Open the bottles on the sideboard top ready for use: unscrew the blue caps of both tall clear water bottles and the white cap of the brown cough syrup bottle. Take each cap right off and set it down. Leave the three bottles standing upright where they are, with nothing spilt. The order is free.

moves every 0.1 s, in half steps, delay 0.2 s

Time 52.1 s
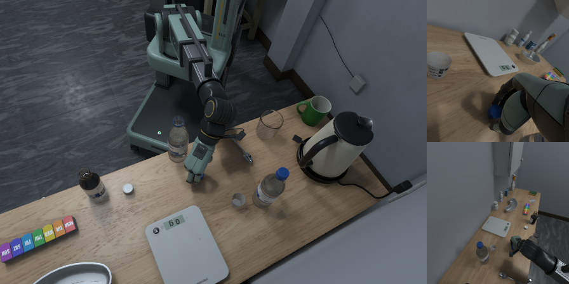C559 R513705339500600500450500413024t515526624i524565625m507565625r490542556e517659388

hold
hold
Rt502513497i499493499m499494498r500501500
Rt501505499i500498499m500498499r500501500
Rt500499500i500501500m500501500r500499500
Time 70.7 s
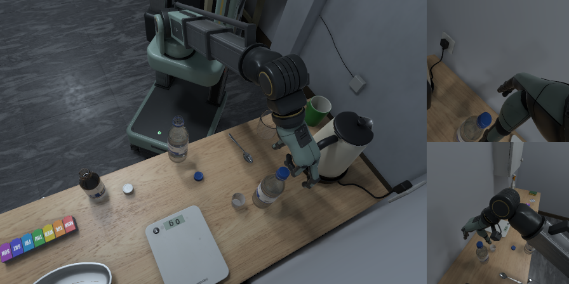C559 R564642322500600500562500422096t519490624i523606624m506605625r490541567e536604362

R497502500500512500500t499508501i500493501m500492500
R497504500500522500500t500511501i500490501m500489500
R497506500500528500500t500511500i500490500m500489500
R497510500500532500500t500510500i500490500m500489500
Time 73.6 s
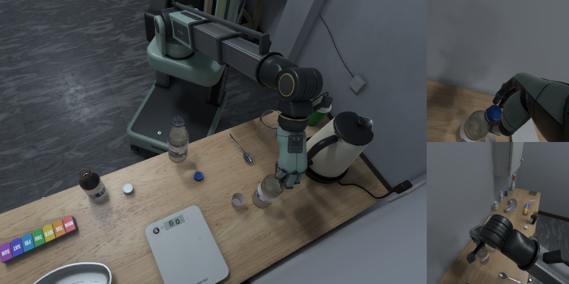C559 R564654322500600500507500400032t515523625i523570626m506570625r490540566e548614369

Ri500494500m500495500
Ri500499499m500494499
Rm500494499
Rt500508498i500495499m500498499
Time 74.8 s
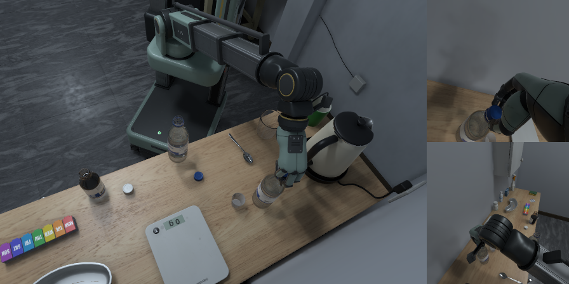C559 R564654322500600500507500400024t514525624i524564626m507564626r490540561e548614369

R497494500t502515496i499491497m499493497r500501497
R497488500
R498486501t502516496
Ri498491498r500501499
hold
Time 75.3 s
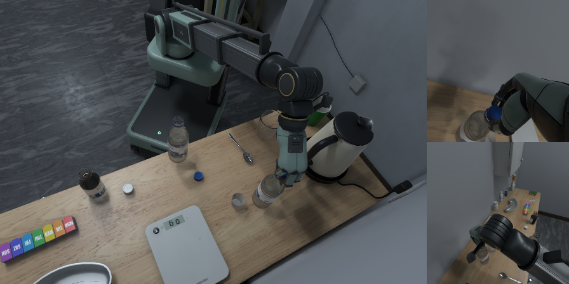C559 R564654322500600500507500400024t515525624i524564625m506563625r490541557e548614369

hold
Rt503517496i498490497r500501499
hold
R497494500
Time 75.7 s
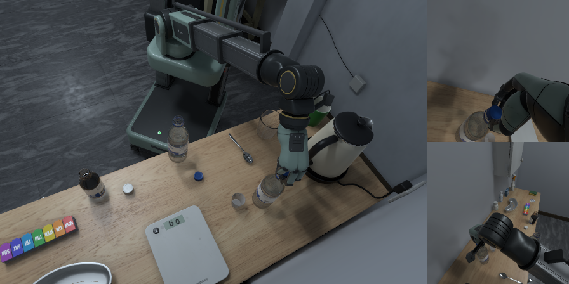C559 R564653322500600500507500400024t515525624i524564626m506563625r490542557e548613369

R497484500t502518496
R494466502500504500500
R490448510500512500500
R475450533500528500500
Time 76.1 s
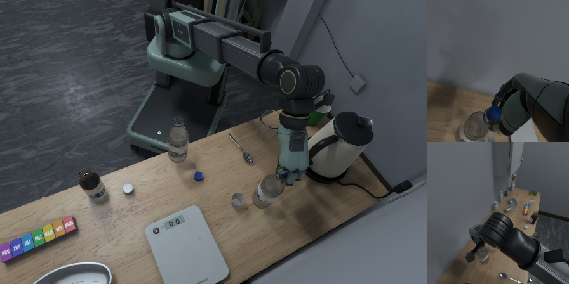C559 R564652322500600500507500400024t515525625i524564626m506563625r490543556e548612369

R453468566500546500500
R433506592500562500500
R424540600500570500500t502519495i499488497
R425576588500574500500
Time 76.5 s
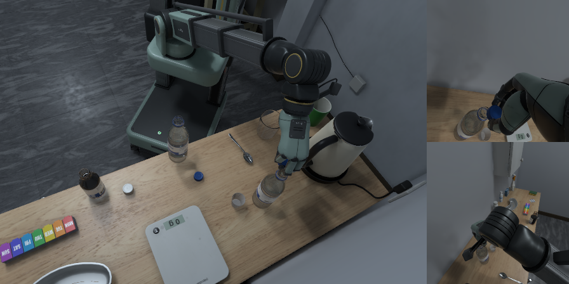C559 R562645325500600500497500400024t515525625i524564626m506563625r490543556e549606374

R433604567500574500500
R444626539501572502500m500493497
R459638513501568502500
R472644494501560502500
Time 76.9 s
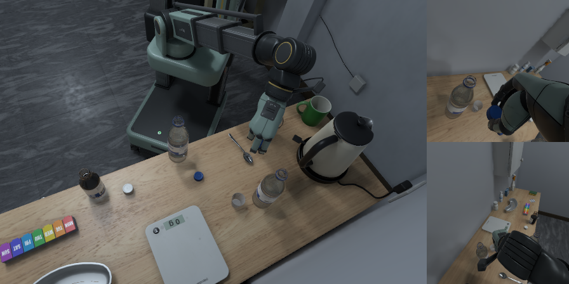C559 R550653341501600500458500409023t515525625i525564626m506563625r490543556e547616388

R482646484501552502500
R488642482500542500500
R492630483500534500500
R494610489500524500500
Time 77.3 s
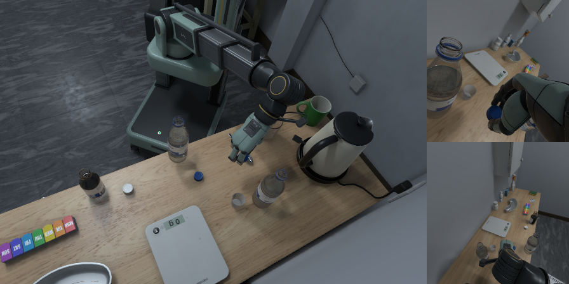C559 R543679343500600500424500435023t515525625i525564626m506563625r490543556e550637384

R496588495500516500500
R499562498
R498540501t503519495i497488496m500493498
R498520501
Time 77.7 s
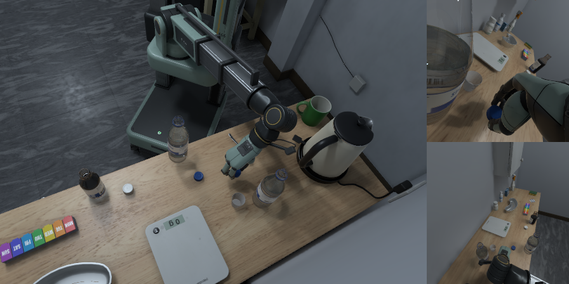C559 R542700341500600500414500449023t515525625i525564626m506563625r490543556e552655380

R497508500
hold
hold
hold
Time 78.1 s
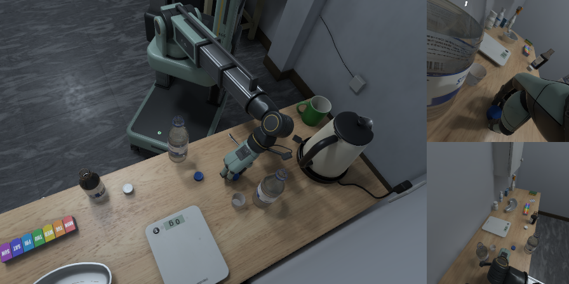C559 R542705341500600500413500450024t515525625i524564626m506563625r490543556e552659380

hold
hold
R500498500
hold
hold
R498498501
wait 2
Rt501510498i499494498m500497499
Rt501500500i500499500m500499500
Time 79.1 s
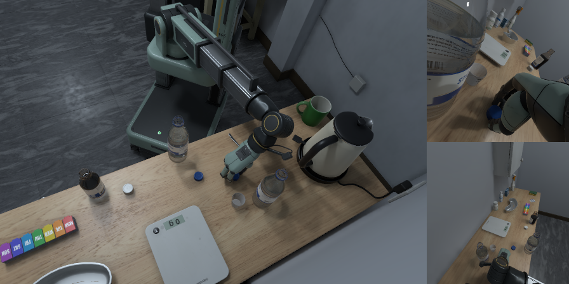C559 R543705341500600500414500450024t515525625i524564626m506563625r490543556e552659380

Rt500499500i500501500m500501500
hold
Rt500500499i500501500m500501500
Ri500501500m500502500
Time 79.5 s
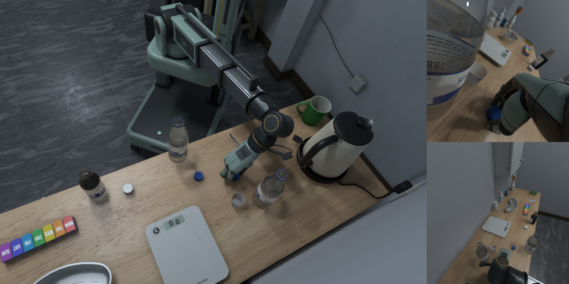C559 R543705341500600500414500450027t515523625i524565626m506564626r490543556e552659380

Rt500496500i500505500m500506500
Rt500493500i499511499m500510500r500498505
Rt500491500i500511499m500511499r500499505
Rt500495500r500500506
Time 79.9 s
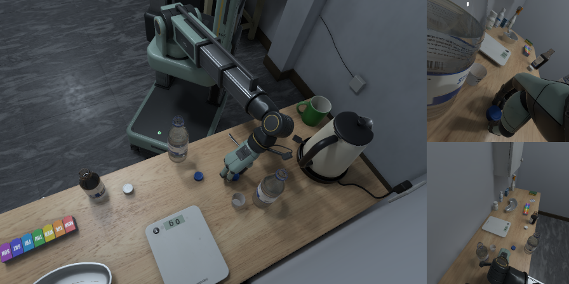C559 R543705341500600500414500450030t515522624i524567626m506567626r490543556e552659380

Rt500499500m500504500r500499506
hold
R497482500500498500500
R497452500500494500500r500500501
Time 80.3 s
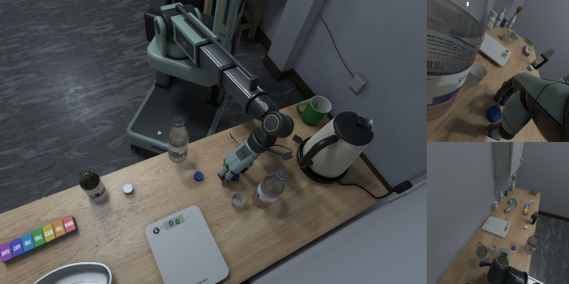C559 R543705341500600500414500450048t515515624i524578625m506578625r490541564e552659380

R495410504500482500500r500500501
R495374509500466500500
R493352516500452500500
R491344520500446500500
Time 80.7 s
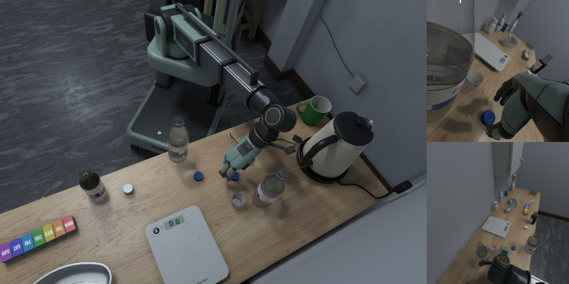C559 R542696341500600500417500445047t515516624i524578625m506578626r490540566e552654380

R489340522500446500500
R489340522500450500500
R488340523500458500500
R489340524500470500500
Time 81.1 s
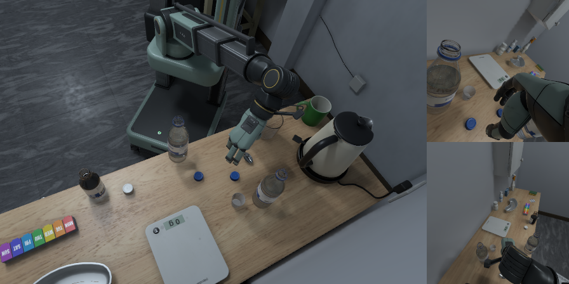C559 R541670345500600500437500422047t515516624i524578625m506578626r490540566e545632388

R489356524500480500500
R489380522
R491420517
R495456509
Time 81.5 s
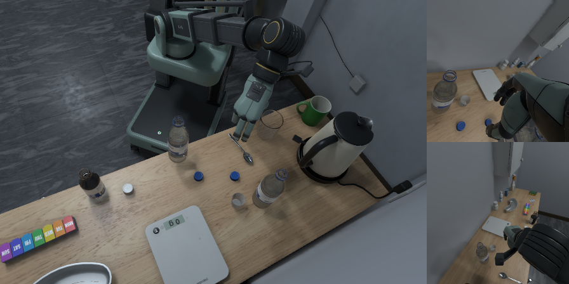C559 R540644349500600500452500412047t515516624i524578625m506578626r490540566e540609393

hold
hold
hold
hold
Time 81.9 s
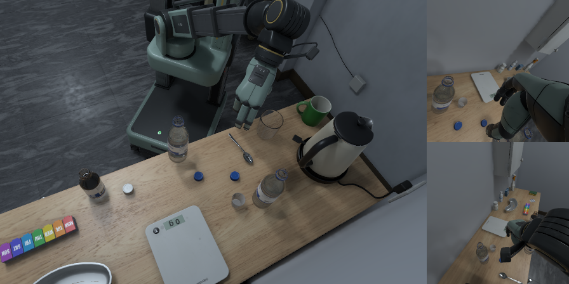C559 R539636351500600500453500412047t515516624i524578625m506578626r490540566e539600395

hold
hold
hold
hold
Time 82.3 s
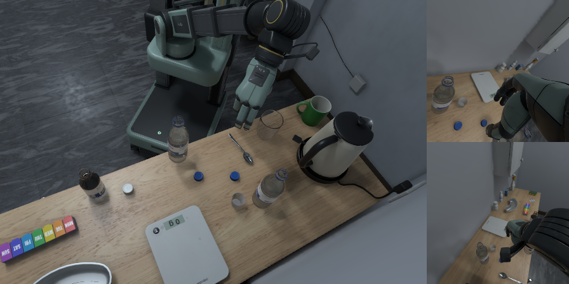C559 R539636350500600500453500412047t515516624i524578625m506578626r490540566e539600395

hold
hold
hold
hold
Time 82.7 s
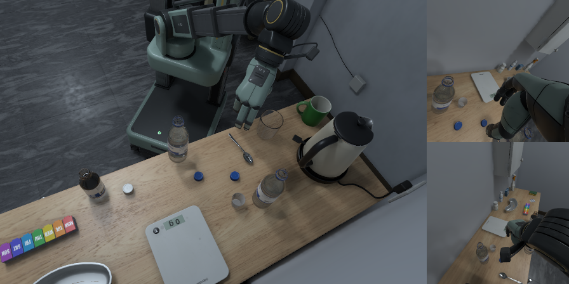C559 R539636350500600500453500412047t515516624i524578625m506578626r490540566e539600395

done
